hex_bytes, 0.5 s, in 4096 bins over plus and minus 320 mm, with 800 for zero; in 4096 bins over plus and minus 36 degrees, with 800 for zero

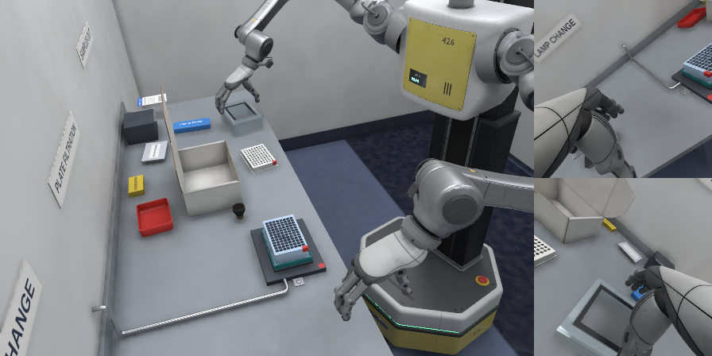R -161 691 1429, 0 100 0, -92 0 -39, 104, tips 8 -21 127, 25 124 128, 7 124 128, -12 125 124. L 136 637 505, 0 100 0, 97 1 24, 104, tips 9 11 133, 25 -111 135, 6 -113 135, -11 -114 131. Base. Camera 769, -5 58 81, 100 9 0

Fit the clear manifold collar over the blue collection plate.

7FD8048748008008000008007FD7FC8007D681D8007D181A8007D9818800800800800800800000800800800800800800800800800800800800800800800
